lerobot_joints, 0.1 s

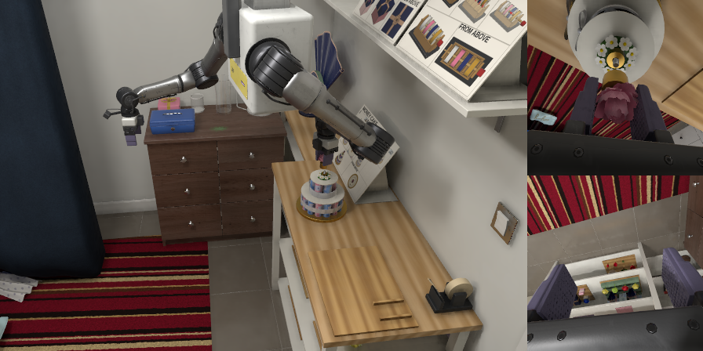R joints 9 47 -19 91 -132 86 28, 432 -446 241, 0 0 -100, -24 -97 0, 94. L joints -51 9 -82 96 -50 -82 99, -256 -59 235, 0 0 -100, -21 98 0, 36. Torso joints 703. Base. Camera 401 1258 1098, -25 -80 -54, -95 30 0
{"right_j1.pos": 9.4, "right_j2.pos": 47.3, "right_j3.pos": -19.2, "right_j4.pos": 91.4, "right_j5.pos": -132.2, "right_j6.pos": 85.8, "right_j7.pos": 27.8, "right_grip.pos": 100, "left_j1.pos": -51.5, "left_j2.pos": 8.9, "left_j3.pos": -81.5, "left_j4.pos": 96.2, "left_j5.pos": -50.3, "left_j6.pos": -81.7, "left_j7.pos": 99.2, "left_grip.pos": 39, "t1.pos": 702.9, "forward.pos": 0.0, "left.pos": 0.0, "turn_left.pos": 0.0}

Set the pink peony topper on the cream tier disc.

{"right_j1.pos": 9.4, "right_j2.pos": 47.3, "right_j3.pos": -19.2, "right_j4.pos": 91.4, "right_j5.pos": -132.2, "right_j6.pos": 85.8, "right_j7.pos": 27.8, "right_grip.pos": 100, "left_j1.pos": -51.4, "left_j2.pos": 8.7, "left_j3.pos": -81.5, "left_j4.pos": 95.4, "left_j5.pos": -50.2, "left_j6.pos": -81.2, "left_j7.pos": 99.6, "left_grip.pos": 30, "t1.pos": 702.9, "forward.pos": 0.0, "left.pos": 0.0, "turn_left.pos": 0.0}
